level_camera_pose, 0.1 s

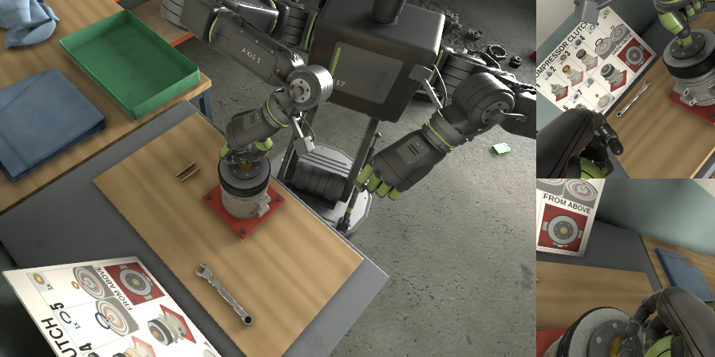R -6 605 393, 0 100 0, -100 0 -10, 1, tips 16 38 106, 19 62 107, 6 45 62, -10 43 56, -22 42 50. L 242 554 320, -1 100 0, 88 1 48, 21, tips 16 -22 106, 17 -72 108, 6 -44 74, -10 -40 66, -21 -39 59. Camera 799, 6 86 50, 100 -7 0
R498651348500600500400500490001t500500500i500500500m500500500r500500500l500500500 L560638330499600500588501548021t500500500i500500500m500500500r500500500l500500500

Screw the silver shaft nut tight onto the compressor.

R499652349502600501400502491000t502508496i501490496 L560638330499600500588501548022t500501500m500500499l500500499
